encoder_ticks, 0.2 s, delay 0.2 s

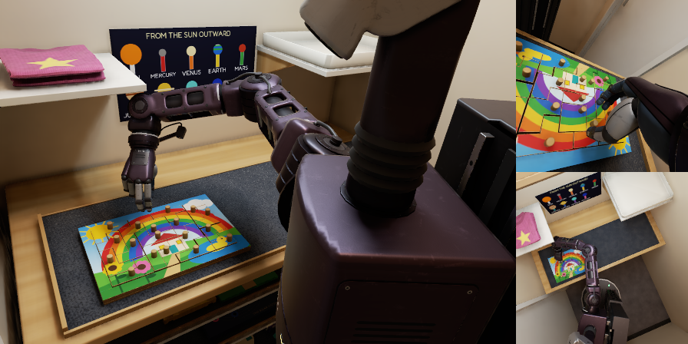R joints 108 82 -122 81 132 -81 -100, 378 -408 91, 0 0 -100, -1 100 0, 38, tips 12 14 104, 20 64 105, 6 64 105, -8 34 54, -18 33 49. Torso joints 629. Base. Camera 180 284 572, -5 -87 -49, -100 2 7
3280,2981,662,2970,3552,1122,911,38,12,14,104,20,64,105,6,64,105,-8,34,54,-18,33,49,629,0,0,2048

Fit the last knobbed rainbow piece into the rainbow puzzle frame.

3306,3066,687,3026,3507,1132,1000,40,12,13,104,20,65,105,6,65,105,-8,34,55,-18,32,50,630,0,0,2048
